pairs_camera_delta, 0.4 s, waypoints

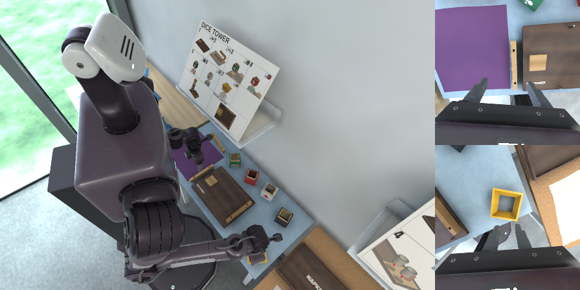R 128 422 901, 0 59 80, 30 77 -57, 32. L -107 88 1154, 1 59 81, 49 70 -52, 83. Base. Camera 1089, -1 -59 -80

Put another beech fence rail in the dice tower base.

R: position x=+0 y=+0 z=+0 | L: position x=+22 y=+22 z=+13 rotation rx=-0.1 ry=-5.2 rz=-7.4 grip=-56 | base forward=+0 left=+0 turn_left=+0.0
